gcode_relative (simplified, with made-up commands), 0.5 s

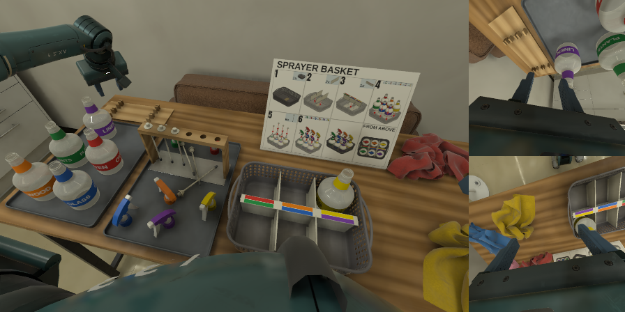R 363 -315 1119, 0 0 -100, 0 100 0, 110. L 600 551 1007, 28 41 -87, -81 58 1, 46. Base. Head 15 48. Camera 105 20 1377, 65 17 -74, 26 -97 0

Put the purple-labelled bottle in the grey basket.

T2 G91 G1 X-8.0 Y99.9 Z-0.8 A0.2 B-0.2 C1.3 S46.4
